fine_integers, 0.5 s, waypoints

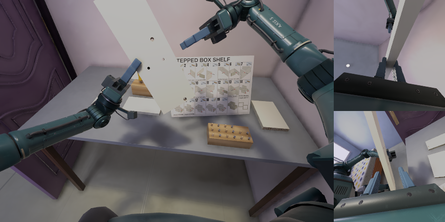R 539 -269 414, 4 91 -42, 86 -24 -44, 50. L 547 -112 374, 13 -73 67, 87 -24 -42, 18. Base. Head -22 42. Camera 107 -31 579, 69 -28 -67, -37 -93 0
53938,-26941,41381,-18133,-10129,-7013,5000,54698,-11207,37430,3760,9062,-18713,1773,0,0,0,-3823,7330

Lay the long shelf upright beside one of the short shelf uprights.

53766,-20862,41025,-18138,-10137,-6984,5000,54664,-11278,37622,3760,8934,-18720,0,0,0,0,-3821,7325
